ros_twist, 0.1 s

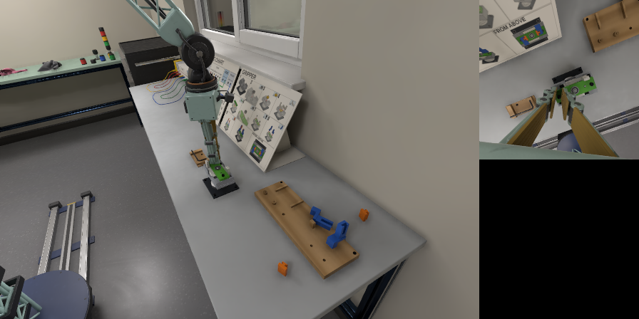R 885 -123 96, 0 0 -100, -50 -87 0, 14. Base. Camera 695 -781 557, 32 75 -58, 89 -45 -8

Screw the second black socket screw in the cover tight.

twist: {linear: {x: 0.012, y: 0.019, z: 0.001}, angular: {x: -0.01, y: -0.02, z: 1.47}}
gripper: {position: 0.014}
cmd_vel: {linear: {x: 0.000, y: 0.000}, angular: {z: 0.00}}
